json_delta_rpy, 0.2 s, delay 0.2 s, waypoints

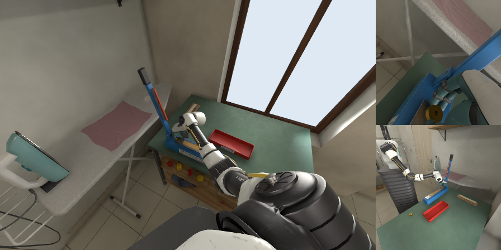R 549 -294 97, 1 0 -100, 82 57 0, 19, tips 16 29 124, 24 62 126, 6 63 125, -10 42 56, -22 41 51. Base. Head -33 46. Camera 59 -48 792, 58 -37 -72, -54 -84 0

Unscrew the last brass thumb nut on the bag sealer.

{"arm": {"position": {"x": -0.4, "y": -0.2, "z": 0.4}, "rotation": {"roll": 0.5, "pitch": 0.0, "yaw": 30.2}, "grip": 0.05, "thumb": {"thumb_x": 1.3, "thumb_y": 16.2, "thumb_z": -4.7}, "index": {"index_x": -2.1, "index_y": -9.3, "index_z": -2.9}, "middle": {"middle_x": -0.9, "middle_y": -7.4, "middle_z": -2.8}, "ring": {"ring_x": -0.1, "ring_y": 0.2, "ring_z": -0.2}, "little": {"little_x": 0.6, "little_y": -0.7, "little_z": 0.5}}, "base": {"forward": -0.1, "left": 0.5, "turn_left": 0.0}, "head": {"pan": 0.6, "tilt": -0.1}}
